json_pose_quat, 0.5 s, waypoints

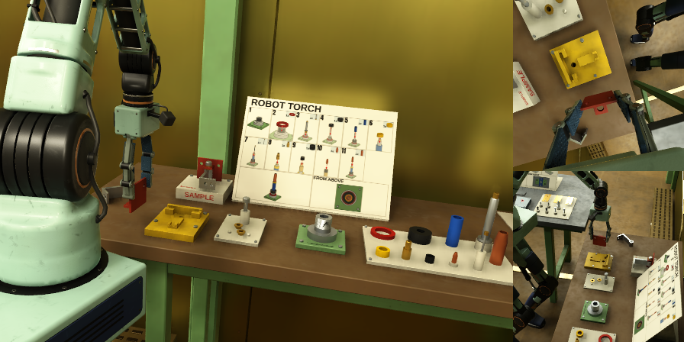R 461 191 98, 2 0 -100, -98 -18 -2, 71. Camera -369 -448 472, 88 37 -30, 41 -91 9
{"arm": {"position": [0.461, 0.191, 0.098], "rotation": [0.007, -0.767, 0.642, -0.006], "gripper": 0.071}}

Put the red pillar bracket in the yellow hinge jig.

{"arm": {"position": [0.493, 0.158, 0.111], "rotation": [0.015, -0.964, 0.266, -0.004], "gripper": 0.061}}
